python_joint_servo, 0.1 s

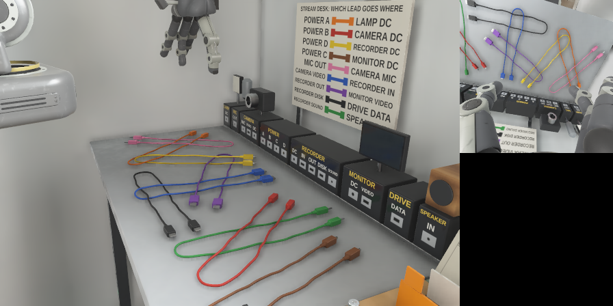R joints 8 10 9 119 -18 59 -97, 500 4 1145, 1 0 -100, 12 99 1, 133, tips 0 -80 176, 30 124 158, 0 77 178, -30 124 158. Torso joints 880. Base. Camera -112 -824 1267, 62 71 -34, 75 -66 0
arm.servo_j([0.134, 0.182, 0.152, 2.074, -0.306, 1.031, -1.690])
arm.gripper.move(0.133)
arm.move_thumb(0.000, -0.080, 0.176)
arm.move_index(0.030, 0.124, 0.158)
arm.move_middle(0.000, 0.077, 0.178)
arm.move_ring(-0.030, 0.124, 0.158)
torso.move(0.880)
base.move(0.000, 0.000, 0.000)

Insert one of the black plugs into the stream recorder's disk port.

arm.servo_j([0.150, 0.167, 0.127, 2.138, -0.282, 0.959, -1.609])
arm.gripper.move(0.117)
arm.move_thumb(0.000, -0.073, 0.176)
arm.move_index(0.030, 0.125, 0.157)
arm.move_middle(0.000, 0.065, 0.178)
arm.move_ring(-0.030, 0.125, 0.157)
